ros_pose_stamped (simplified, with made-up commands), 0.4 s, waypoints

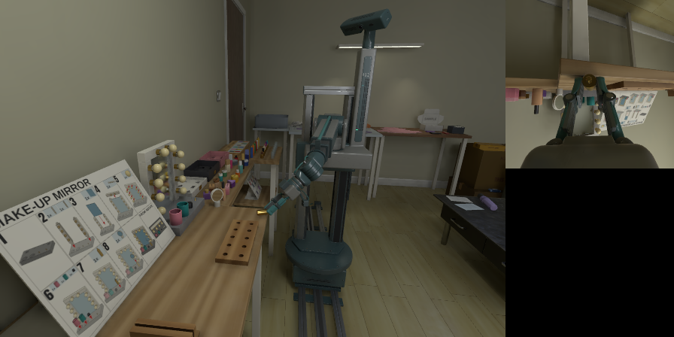R 630 -274 21, 28 -68 -67, 92 39 0, 21. Base. Camera 1605 -189 492, -94 -15 -29, -16 99 1
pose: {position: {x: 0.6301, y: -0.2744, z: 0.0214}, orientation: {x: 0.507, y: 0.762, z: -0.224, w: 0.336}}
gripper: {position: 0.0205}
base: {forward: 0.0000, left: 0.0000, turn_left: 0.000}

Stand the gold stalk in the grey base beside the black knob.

pose: {position: {x: 0.6318, y: -0.2815, z: 0.0463}, orientation: {x: 0.530, y: 0.746, z: -0.213, w: 0.344}}
gripper: {position: 0.0000}
